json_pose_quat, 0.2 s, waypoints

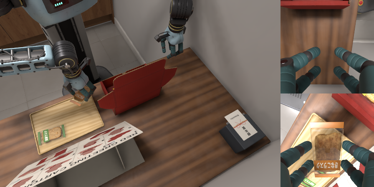R 396 -171 127, -1 -1 -100, 92 39 -1, 46, tips 18 -31 130, 19 31 131, -19 31 131, -19 -31 131. L 492 241 158, 0 0 -100, -97 25 0, 22, tips 19 19 131, 19 -19 131, -19 -19 131, -19 19 131. Base. Camera 822 -256 774, -36 35 -87, 66 75 3
{"right": {"position": [0.396, -0.171, 0.127], "rotation": [0.000, -0.553, -0.833, 0.007], "gripper": 0.046, "thumb": [0.018, -0.031, 0.130], "index": [0.019, 0.031, 0.131], "middle": [-0.019, 0.031, 0.131], "ring": [-0.019, -0.031, 0.131]}, "left": {"position": [0.492, 0.241, 0.158], "rotation": [0.001, -0.613, 0.790, 0.002], "gripper": 0.022, "thumb": [0.019, 0.019, 0.131], "index": [0.019, -0.019, 0.131], "middle": [-0.019, -0.019, 0.131], "ring": [-0.019, 0.019, 0.131]}, "base": [0.000, 0.000, 0.000]}

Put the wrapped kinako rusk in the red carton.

{"right": {"position": [0.426, -0.082, 0.126], "rotation": [0.002, -0.404, -0.915, 0.001], "gripper": 0.032, "thumb": [0.018, -0.028, 0.130], "index": [0.019, 0.025, 0.130], "middle": [-0.019, 0.025, 0.130], "ring": [-0.019, -0.025, 0.130]}, "left": {"rotation": [0.000, -0.613, 0.790, 0.001], "thumb": [0.019, 0.020, 0.131], "ring": [-0.019, 0.020, 0.131]}}
